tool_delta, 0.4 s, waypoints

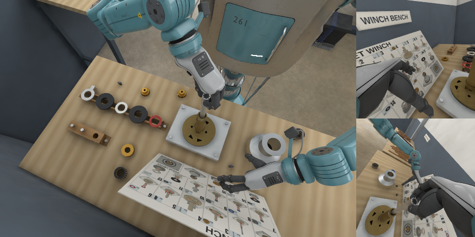R 53 407 214, 1 100 -3, 60 -3 -80, 13, tips 15 33 124, 24 62 125, 7 60 125. L 152 569 56, -39 86 32, 78 11 62, 96, tips 15 12 123, 21 -106 124, 4 -106 125. Base. Camera 725, -3 93 36, 100 4 0

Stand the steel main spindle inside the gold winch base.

R501497574499502501488t503520493i497487496m499492496 L501500500 B500500500
